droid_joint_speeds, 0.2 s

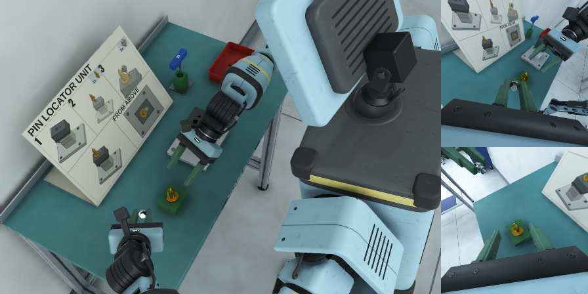R joints 73 24 -80 110 -131 48 19, 430 90 967, 28 71 -64, 93 -38 -1, 60. L joints 59 79 -56 118 -67 38 -44, 439 257 1032, 37 -73 -57, -89 -45 -1, 21. Torso joints 493. Base. Camera 87 589 2023, 22 -49 -84, -91 -41 0

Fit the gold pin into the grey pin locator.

[-0.04, -0.11, -0.02, -0.08, -0.08, 0.01, 0.03, 0.45, 0.00, 0.00, 0.00, -0.01, 0.01, 0.00, -0.01, 1.00, 0.000, 0.000, 0.000, 0.00]
